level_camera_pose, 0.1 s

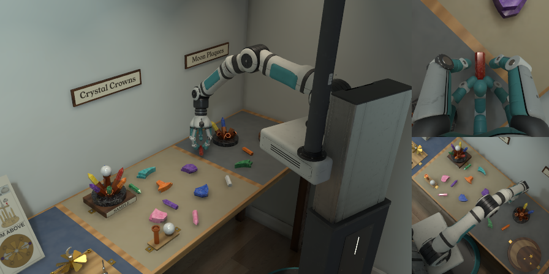R -18 936 1676, 0 95 -31, -62 25 74, 33, tips 0 -41 147, 38 -12 147, 9 9 145, 12 -17 103, -12 -6 145. Camera 1776, 0 47 88, 100 -1 0
R496734669500595469438525574033t500500500i500500500m500500500r500500500l500500500

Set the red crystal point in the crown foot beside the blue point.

R500725673494598481439512578019t500500501m491491494r500500501l511506493
